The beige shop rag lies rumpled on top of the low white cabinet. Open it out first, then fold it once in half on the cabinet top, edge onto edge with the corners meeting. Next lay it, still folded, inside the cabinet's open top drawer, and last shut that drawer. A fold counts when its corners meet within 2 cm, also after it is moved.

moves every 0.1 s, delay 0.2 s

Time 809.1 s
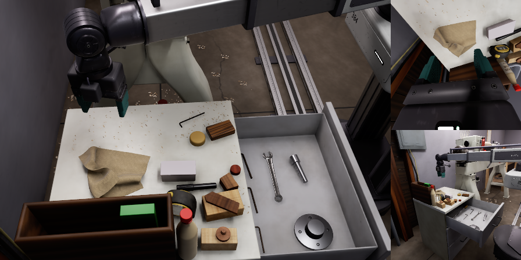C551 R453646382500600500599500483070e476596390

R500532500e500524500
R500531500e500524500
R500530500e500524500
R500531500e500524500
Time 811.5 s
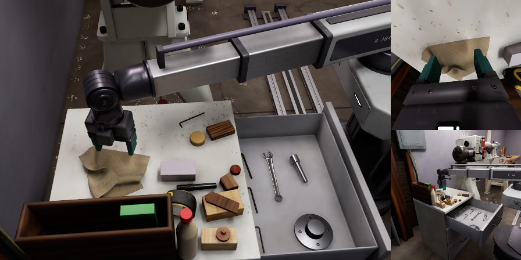C551 R453681382500600500599500483070e476631390

R500518500e500518500
R500509500e500510500
hold
hold
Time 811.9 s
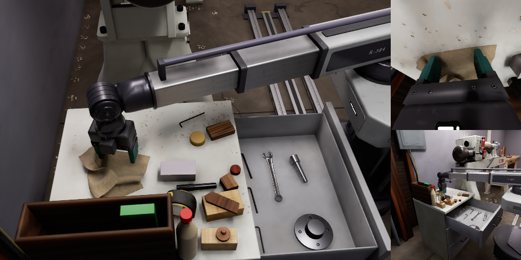C551 R453689382500600500599500483070e476640390

R500500500
hold
hold
hold
R500501500
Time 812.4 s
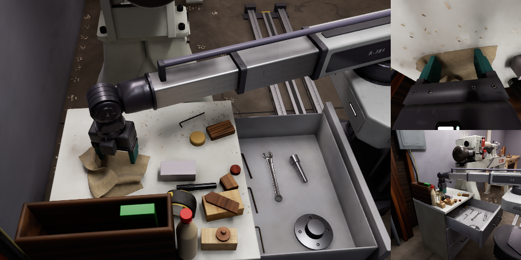C551 R453689382500600500599500483070e476640390

R500502500
hold
hold
hold
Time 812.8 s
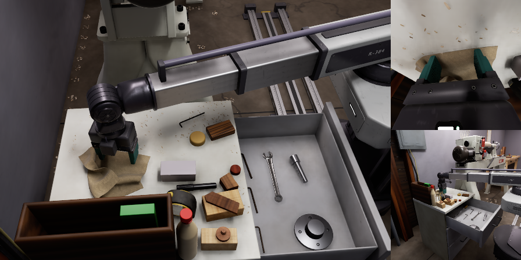C551 R453690382500600500599500483070e476641390

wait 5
R500501500
hold
hold
hold
hold
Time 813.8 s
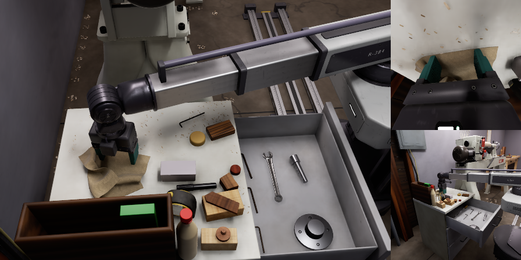C551 R453690382500600500599500483070e476641390

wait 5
R500501500
hold
hold
hold
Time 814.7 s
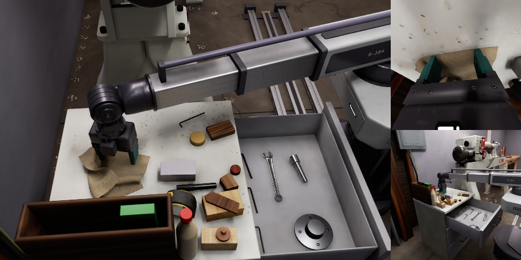C551 R453690382500600500599500483070e476641390

hold
hold
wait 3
R500501500
hold
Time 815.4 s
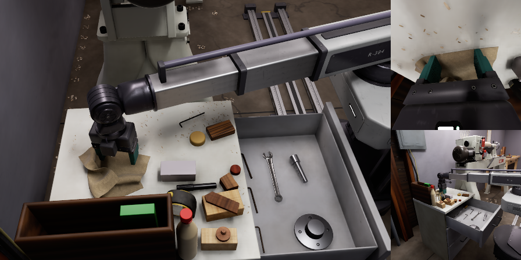C551 R453690382500600500599500483070e476641390

hold
hold
hold
hold
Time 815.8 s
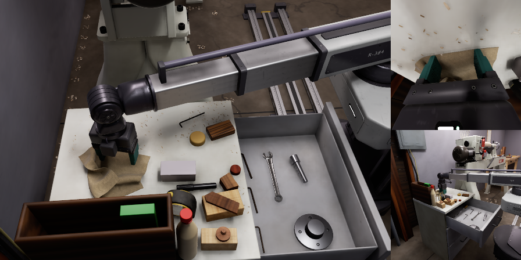C551 R453690382500600500599500483070e476642390

hold
hold
hold
hold
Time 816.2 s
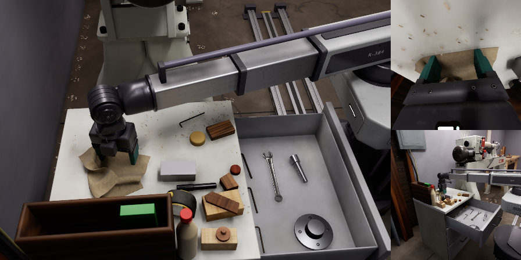C551 R453690382500600500599500483070e476642390

hold
hold
hold
hold
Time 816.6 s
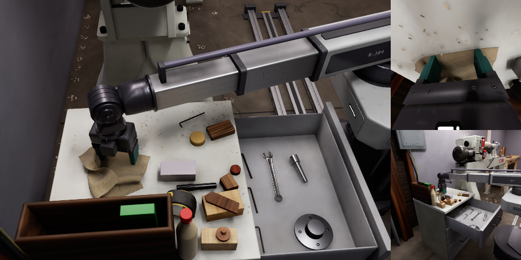C551 R453690382500600500599500483070e476642390

hold
R500501500
hold
hold
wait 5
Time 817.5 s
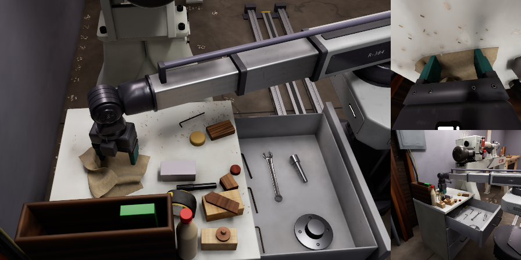C551 R453690382500600500599500483070e476642390

hold
hold
hold
hold
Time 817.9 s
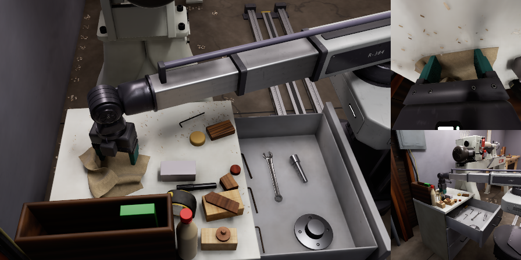C551 R453690382500600500599500483070e476642390

R491501515500492500500
R483501528500484500500
R480501531499479500500
R484501524499479500500
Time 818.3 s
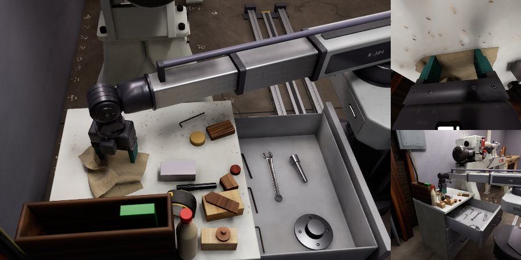C551 R451690385500600500599500490070e475642391

R489501517500478500500
R492501513500478500500
R494501509500478500500
R495501506500479500500
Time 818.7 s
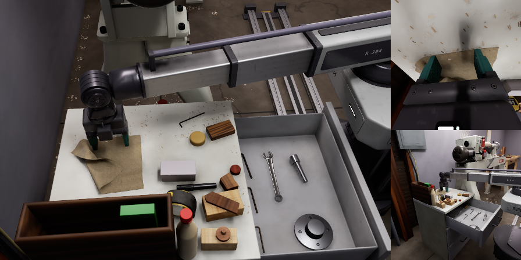C551 R445690394500600500598500519070e470642400

R496501504500479500500
R497501504500478500500
R497501503500478500500
R497501503500478500500
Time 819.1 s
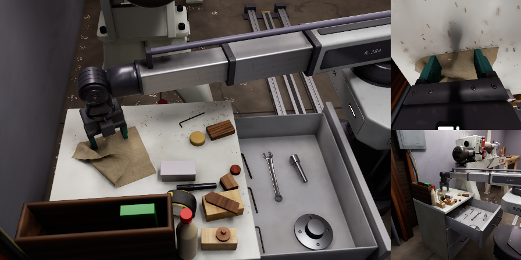C551 R444690396500600500589500546070e468642402

R498501502500478500500
R499501502500478500500
R499501501500478500500
R498501501500478500500
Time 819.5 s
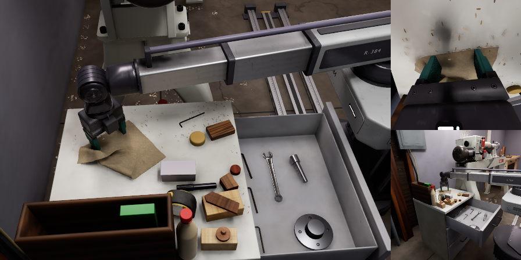C551 R443690398500600500572500570070e467642403

R498501501500478499500
R499501501500478499500
R499501502500478500500
R500501502500478500500
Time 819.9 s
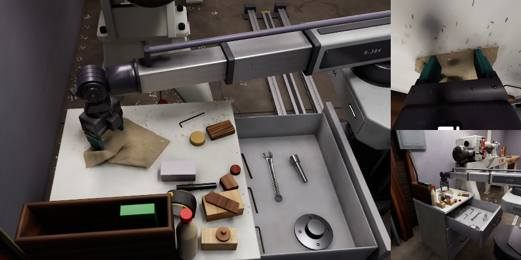C551 R443690398500600500548500588070e467642404

R499501502500478499500
R499501501500478499500
R499501501500478500500
R499501501500478500500
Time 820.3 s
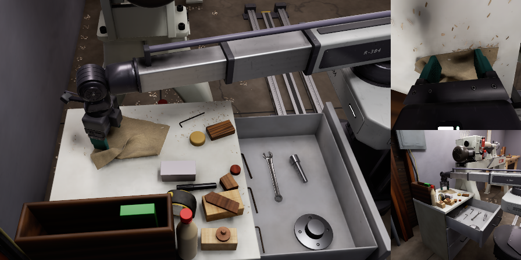C551 R443690399500600500521500598070e467642404

R499501501500478500500
R499501501500478499500
R500501502500478499500
R500501502500478500500
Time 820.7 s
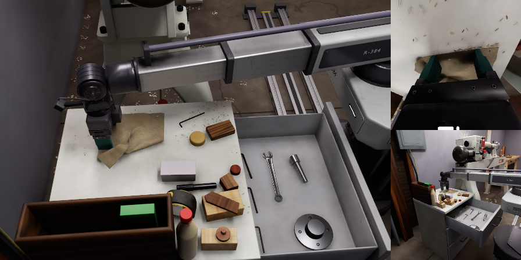C551 R442690399499600500492500600070e467642405

R499501502500478500500
R499501501500478500500
R499501501500478499500
R500501501500478500500
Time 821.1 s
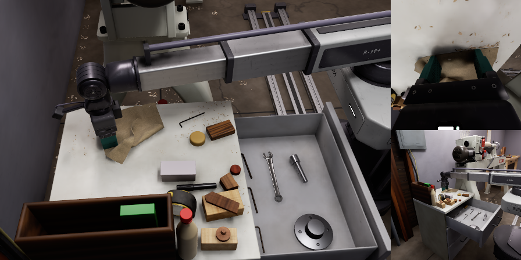C551 R442690400500600500463500593070e467642406

R500501502500478500500
R500501502500478500500
R499501502501478499500
R499501502501478500500
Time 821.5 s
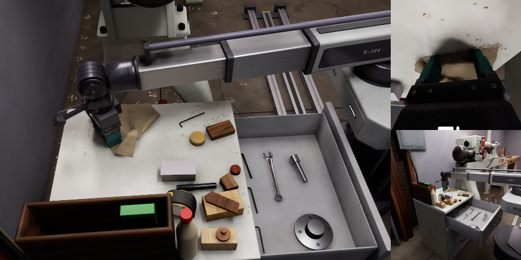C551 R442690401500600500438500578070e467642406

R499501503500478500500
R500501504500478500500
R499501506501478500500
R499501507501478500500
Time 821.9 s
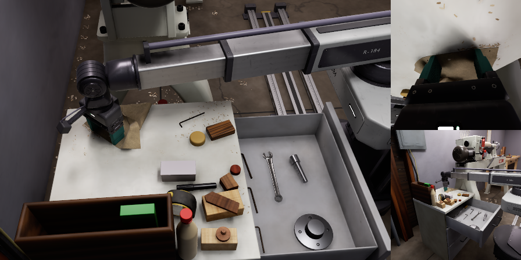C551 R442690402500600499418500557070e467642407

R499501510500478500500
R499501513500478500500
R498501519501478500500
R497501524501478500500
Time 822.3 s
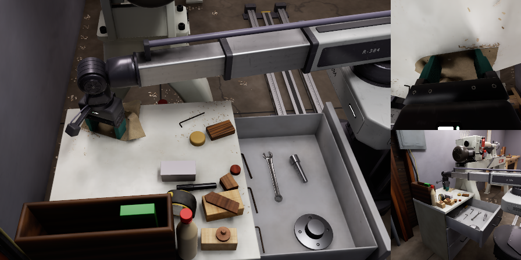C551 R442690405500600499405500530070e466642409

R497501531501478500500
R497501534500480500500
R498501525500487500500
hold
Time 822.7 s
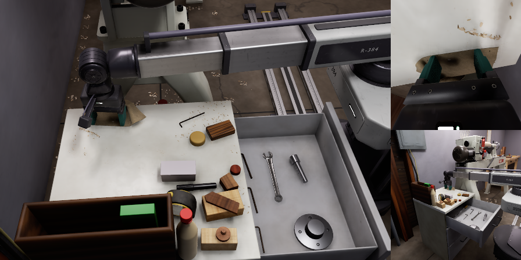C551 R441690414500600500400500501070e466642417

hold
hold
hold
hold
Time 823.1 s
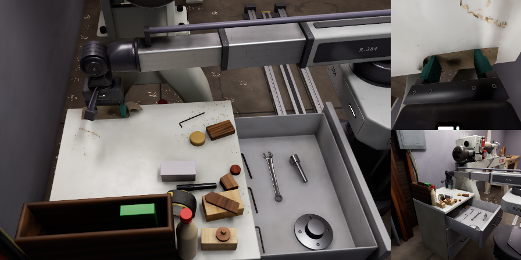C551 R441690419500600499400500494070e466642422

hold
hold
hold
hold
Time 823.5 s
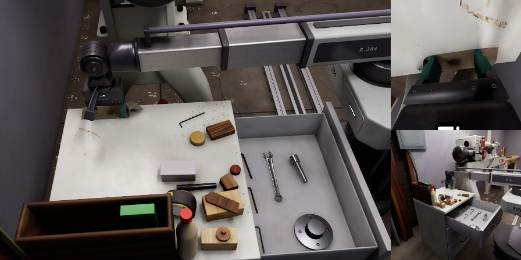C551 R441690419500600499400500494070e466642422

hold
hold
hold
hold
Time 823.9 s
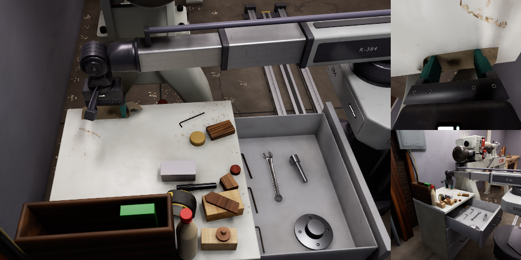C551 R441690419500600499400500494070e466642422

hold
hold
hold
hold
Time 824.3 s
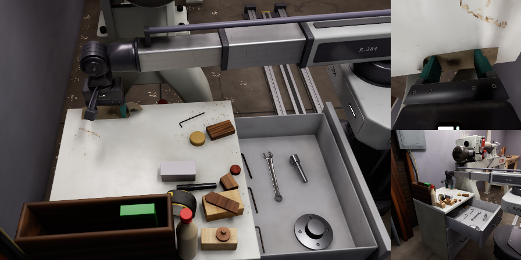C551 R441690419500600499400500494070e466642422

hold
hold
hold
hold
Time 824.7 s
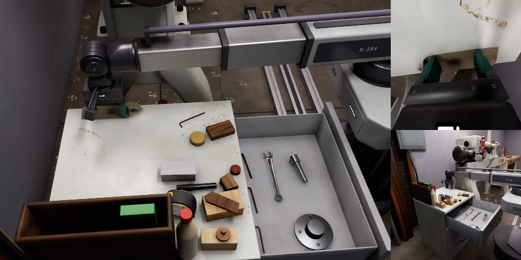C551 R441690419500600499400500494070e466642422

hold
hold
hold
hold
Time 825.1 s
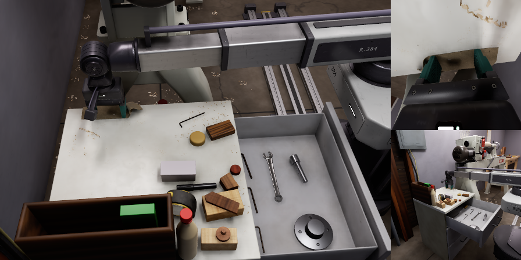C551 R441690419500600499400500494070e466642422

hold
hold
hold
hold
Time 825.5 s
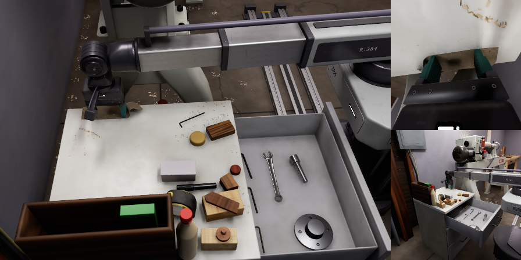C551 R441690419500600499400500494070e466642422

hold
hold
hold
hold
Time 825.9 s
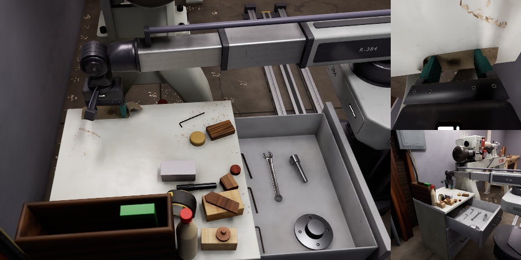C551 R441690419500600499400500494070e466642422

hold
hold
hold
hold
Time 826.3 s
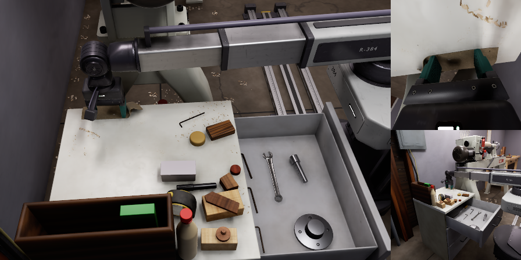C551 R441690419500600499400500494070e466642422

hold
hold
hold
hold
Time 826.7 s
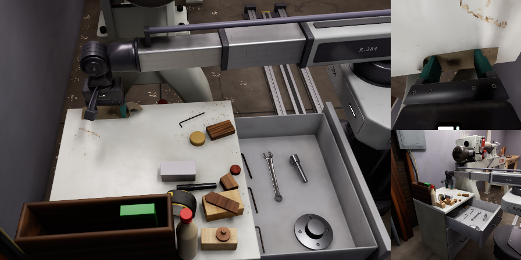C551 R441690419500600499400500494070e466642422

hold
hold
hold
hold
